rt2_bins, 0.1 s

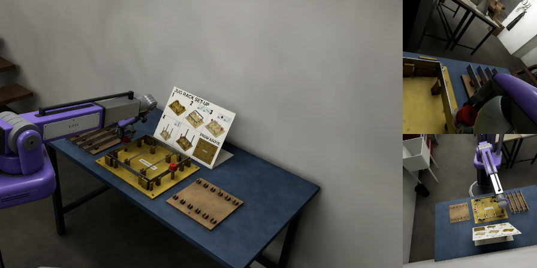R 551 311 76, -1 0 -100, -90 43 1, 25, tips 16 26 122, 21 66 123, 4 66 123, -13 60 120, -27 62 107. Base. Camera -5 -1280 1105, 46 73 -50, 87 -49 9

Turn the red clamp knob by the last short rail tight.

0 128 128 128 128 128 130 230 127 129 128 128 127 128 128 126 128 128 127 128 128 128 128 128 128 128
